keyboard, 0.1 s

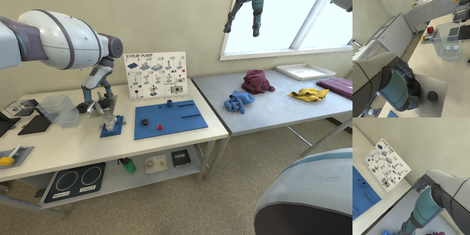R 279 68 631, 0 100 0, -54 0 84, 119, tips 21 -14 152, 30 130 154, 6 130 155. L -362 338 482, 0 100 -1, 50 1 86, 50, tips 21 -23 153, 34 -93 155, 9 -93 154. Base. Camera 479, 0 68 73, 100 0 0

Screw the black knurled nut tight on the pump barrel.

L> e4 x6 thumb 0 -2 0 index 0 2 0 middle 0 -3 0
